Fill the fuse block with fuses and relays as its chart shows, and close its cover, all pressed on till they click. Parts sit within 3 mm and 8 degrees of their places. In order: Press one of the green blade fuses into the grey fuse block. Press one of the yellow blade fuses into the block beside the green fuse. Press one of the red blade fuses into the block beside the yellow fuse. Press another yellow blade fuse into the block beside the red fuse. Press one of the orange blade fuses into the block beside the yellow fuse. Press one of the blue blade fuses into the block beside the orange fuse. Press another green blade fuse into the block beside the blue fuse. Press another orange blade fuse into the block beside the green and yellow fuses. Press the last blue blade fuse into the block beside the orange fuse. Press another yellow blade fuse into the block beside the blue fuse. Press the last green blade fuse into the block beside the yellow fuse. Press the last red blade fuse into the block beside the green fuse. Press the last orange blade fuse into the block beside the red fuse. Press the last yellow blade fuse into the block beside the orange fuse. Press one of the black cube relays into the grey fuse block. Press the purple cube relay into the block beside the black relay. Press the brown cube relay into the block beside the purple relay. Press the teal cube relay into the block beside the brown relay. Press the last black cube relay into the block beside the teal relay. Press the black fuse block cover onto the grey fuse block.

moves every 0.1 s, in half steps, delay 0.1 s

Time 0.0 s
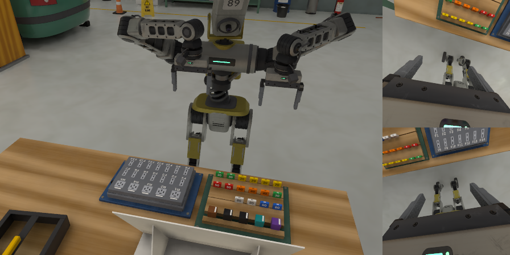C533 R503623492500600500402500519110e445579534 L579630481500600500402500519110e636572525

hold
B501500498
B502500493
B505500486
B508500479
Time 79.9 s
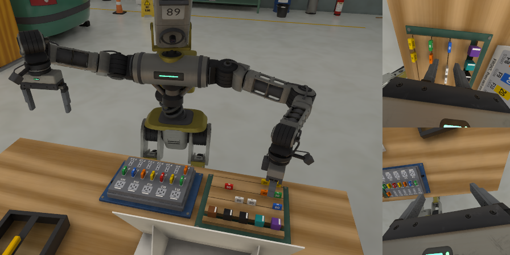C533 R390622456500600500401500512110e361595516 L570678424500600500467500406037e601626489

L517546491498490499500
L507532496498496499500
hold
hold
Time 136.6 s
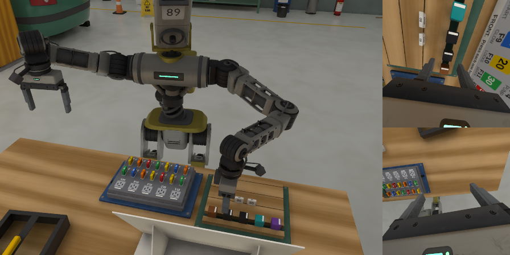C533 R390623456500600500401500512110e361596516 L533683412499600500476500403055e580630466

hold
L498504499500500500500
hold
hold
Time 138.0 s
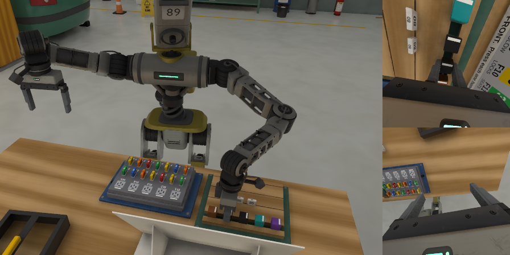C533 R390623456500600500401500512110e361595516 L533693412500600500477500403027e579634467

L500452500
L499440502
L493436504500508500500
L483442507500518500500
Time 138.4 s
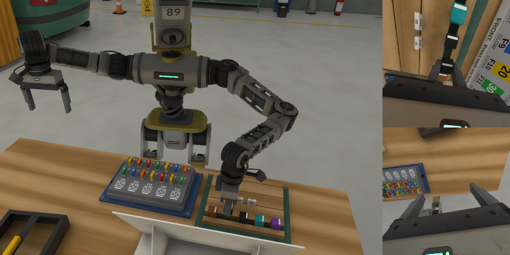C533 R390623456500600500401500512110e361595516 L533684412500600500477500403027e580631466

L466456515500534500500
L452470521501550498500e483482487
L439482528501564498500
L428490531500574500500
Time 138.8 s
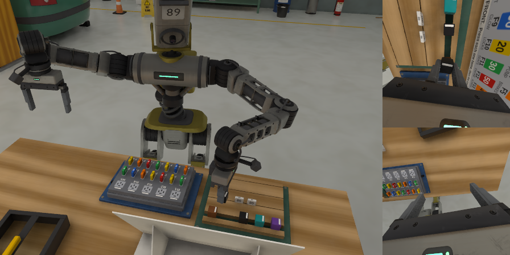C533 R390623456500600500401500512110e361596516 L526674415500600500455500411027e578627464

L425498534500578500500
L426500532500580500500
L426500532500580500500
L425500534502578501500e458498481
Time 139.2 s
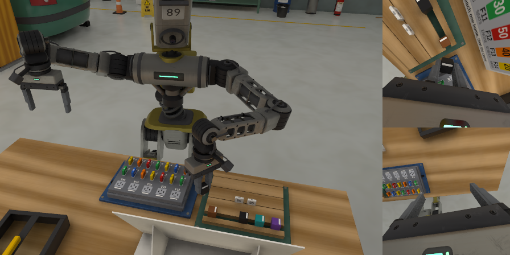C533 R390623456500600500401500512110e361596516 L511673421500600499414500450027e571627460

L430504531500572500500e459498484
L440506526500564500500e462500487
L454516520500550500500e469506491
L464526514500536500500e475508493
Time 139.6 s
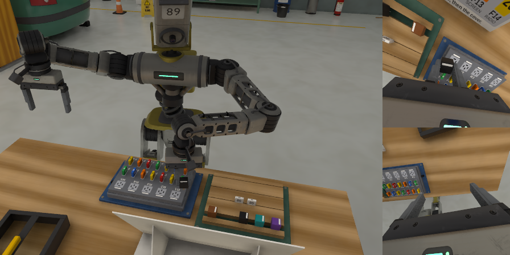C533 R390623456500600500401500512110e361595516 L496673428500600499400500501027e561627457

L476538510500524500500
L486542506500514500500
L495528503499506502500
hold
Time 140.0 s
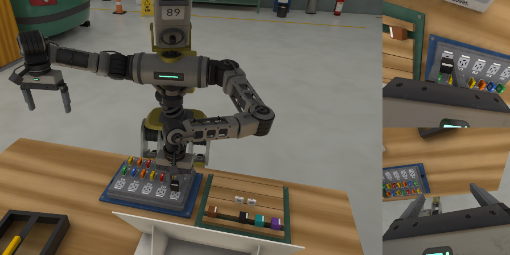C533 R390623456500600500401500512110e361596516 L490681430500600500402500521027e557630456

L500500500500500500500
L500500500
hold
L502504501
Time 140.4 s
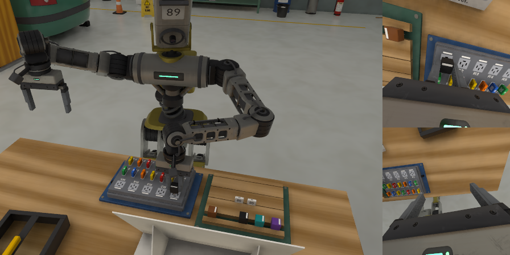C533 R390623456500600500401500512110e361595516 L490682430500600499403500522027e557630456

L502510501
L502512501
L500512500
L500510500
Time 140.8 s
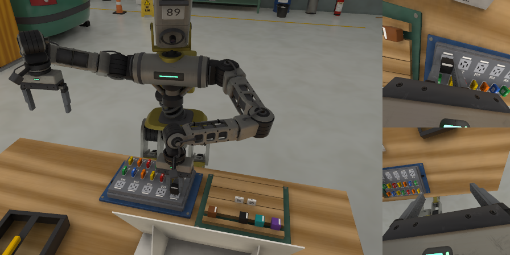C533 R390623456500600500401500512110e361595516 L490684430500600500403500522027e558631456

L500512500
L500514500
L500516500
L500518500
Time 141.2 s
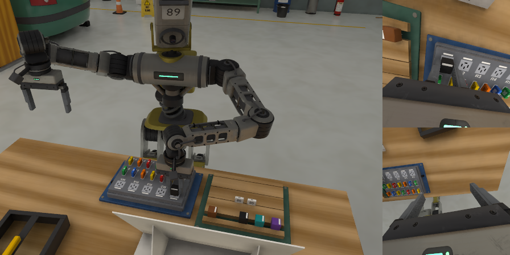C533 R390623457500600500401500512110e361595516 L490685431500600499403500522027e558632456

L500522500
L500524500
L500526500
hold
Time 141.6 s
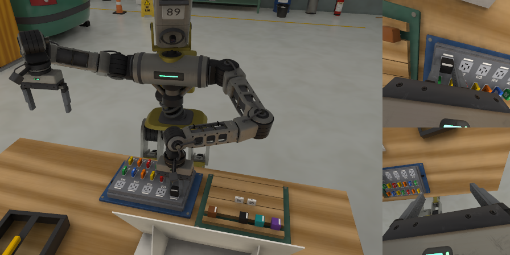C533 R390623457500600500401500512110e361595516 L490687431500600499403500522027e558633456

hold
hold
L500512500
L500504500502500501514
L500502500
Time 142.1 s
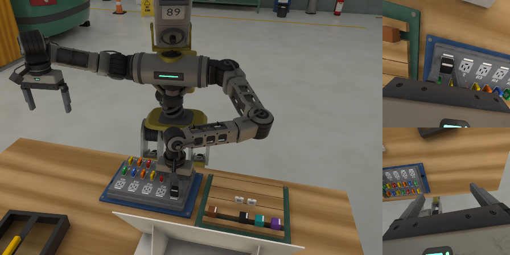C533 R390623457500600500401500512110e361596516 L490687430500600499403500522028e557633456

L500500500500500500500
hold
L500496500
L498490499
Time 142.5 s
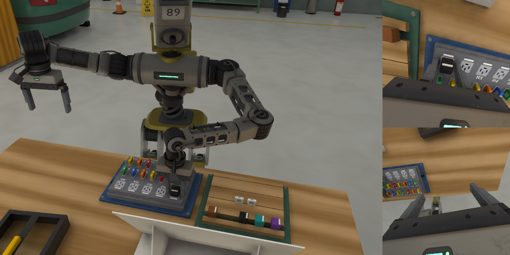C533 R390622456500600500401500512110e361596516 L490687431500600500403500522041e558633456

L500480500
L500468500
L502460499
L512464495500492500500
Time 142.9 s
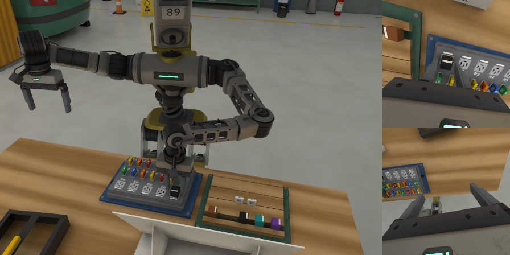C533 R390623456500600500401500512110e361595516 L490682430500600500403500522041e558631456

L528476492500484500500
L551486482500472500500
L573492474500460500514
L596496466500446500500e563492525
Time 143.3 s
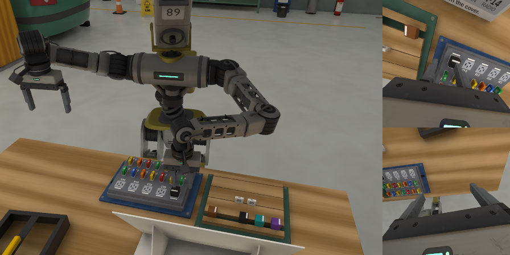C533 R390623456500600500401500512110e361595516 L498677428500600500400500507041e562629457

L610498462500436500500e568490531
L616498460500434500500e565492534
L616500460500434500500e560496537
L618500460500434500500e550498534
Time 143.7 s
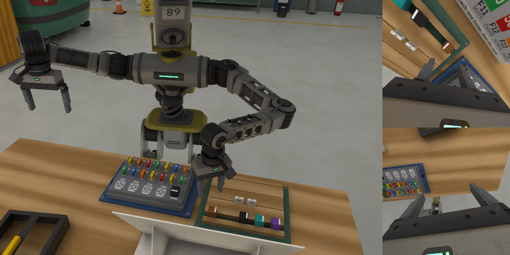C533 R390623456500600500401500512110e361596516 L522676420500600500408500461055e576627464

L619500458500432500500e543498532
L617500458501432498500e534494527
L615502459501434498500e527492523
L607502463500440500500
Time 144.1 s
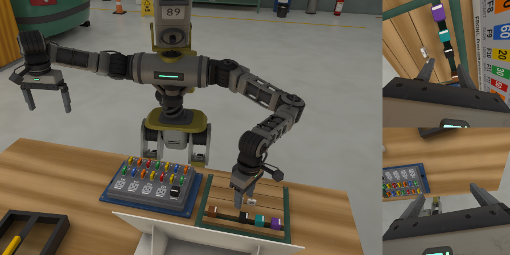C533 R390623456500600500401500512110e361595516 L547676411500600500438500421055e586626470

L595506468498448499500
L573516474498458499500
L554524481500468500500
L535536488500480500500
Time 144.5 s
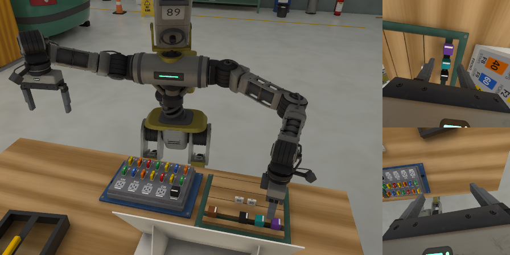C533 R390623456500600500401500512110e361595516 L566679405499600500470500404055e589626473

L521542492501490498500
L509528497499496498500
hold
hold
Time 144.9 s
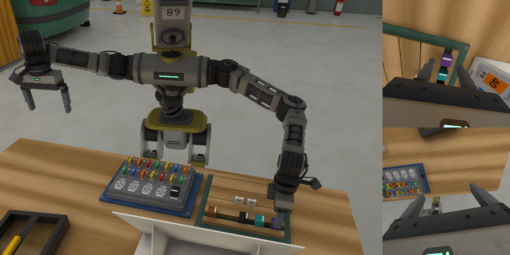C533 R390623456500600500401500512110e361595516 L570685403500600500478500403055e588629473

hold
hold
L500520500
L500540500
L500542500
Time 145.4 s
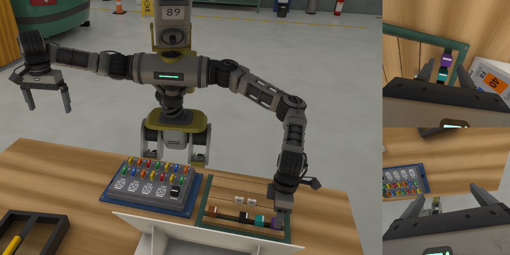C533 R390623456500600500401500512110e361595516 L570686403500600499478500403055e588629473

L498528499500500500460
L498514499500500500460
L500506500500500500460
L500502500500500500490
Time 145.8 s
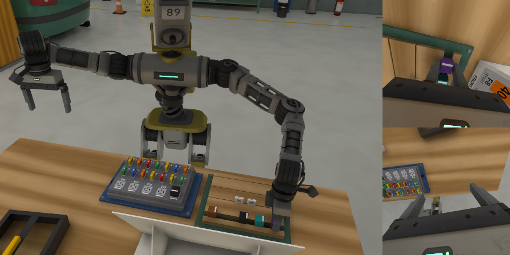C533 R390623456500600500401500512110e361595516 L570693403500600500478500403027e587632473

L500500500500500500490
L500488500500500500490
L500472500
L500452500
L498440501e504474499
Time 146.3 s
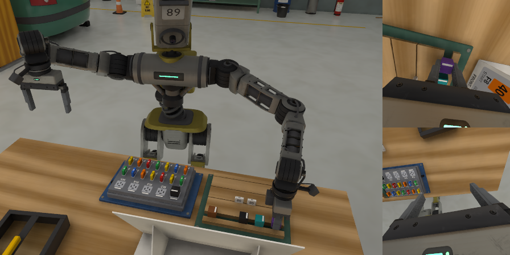C533 R390623456500600500401500512110e361596516 L570690403500600500478500403027e588631473

L489436503500506500500e503470497
L474442509502514501500
L451456517502526501500
L426470524500536500500
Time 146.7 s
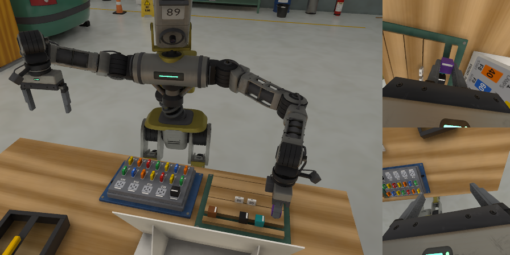C533 R390623456500600500401500512110e361596516 L567677404500600500473500404027e589626473

L405482532500546500500
L391490536500554500500
L382498538502558501500e473498477
L382500540502558501500
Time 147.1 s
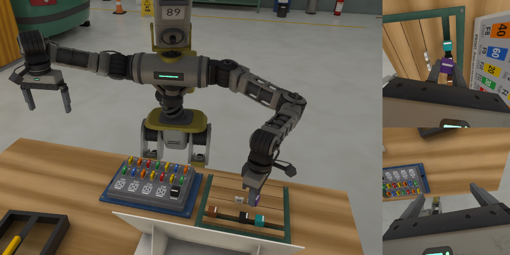C533 R390623456500600500401500512110e361595516 L548673410500600499443500418027e586625471

L382500540500556500500
L384500540500556500500
L384500538502558501500
L384500538502558501500
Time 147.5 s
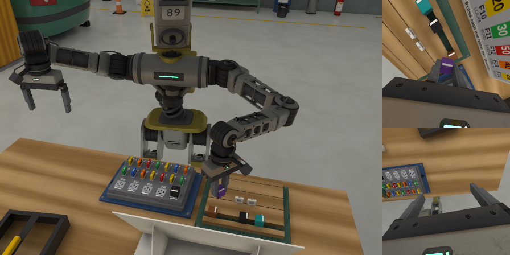C533 R390623456500600500401500512110e361596516 L522673419501600499414500449027e577626464

L382500538500558500500
L385500537499556502500e424496469
L394502535499552502500
L407508531500546500500
